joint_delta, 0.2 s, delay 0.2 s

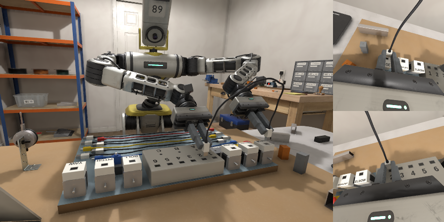R joints 83 7 -101 83 -158 69 93, 609 39 102, 86 6 -50, 6 -100 0, 15. L joints 98 53 -113 108 -150 53 87, 591 249 123, 82 5 -58, 6 -100 0, 15. Torso joints 313. Base. Camera 1002 -168 285, -94 25 -22, 25 97 3

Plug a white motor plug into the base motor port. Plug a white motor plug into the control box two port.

R492499496500491500507485 L486498501501479508517485 B500500500
